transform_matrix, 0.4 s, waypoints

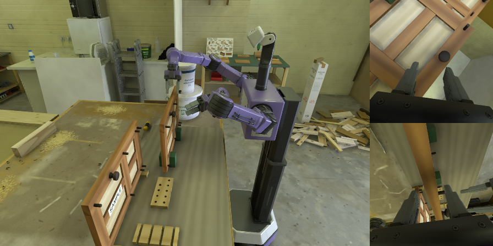R 555 12 364, 0 39 -92, -100 0 0, 50. L 452 137 313, 86 45 -26, 0 50 87, 50. Base. Camera 363 1205 866, 8 -86 -51, -100 -10 0
right matrix: -0.005 -1.000 -0.003 0.555 -0.922 0.003 0.387 0.012 -0.387 0.005 -0.922 0.364; gripper: 0.050
left matrix: -0.516 -0.004 0.856 0.452 0.740 0.501 0.449 0.137 -0.431 0.865 -0.256 0.313; gripper: 0.050
base: 0.000 0.000 0.000

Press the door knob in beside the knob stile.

right matrix: -0.004 -1.000 -0.002 0.510 -0.921 0.003 0.390 0.012 -0.390 0.003 -0.921 0.432
left matrix: -0.516 -0.003 0.857 0.452 0.740 0.502 0.448 0.137 -0.431 0.865 -0.256 0.313
base: 0.000 0.000 -0.001
